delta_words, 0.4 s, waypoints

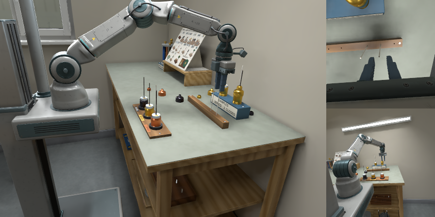R 252 270 889, 0 100 1, 32 1 -95, 26. Base. Camera 432, 1 39 92, 100 -2 0

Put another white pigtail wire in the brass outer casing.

R down 25 near 1 tipaway 0 B500500500
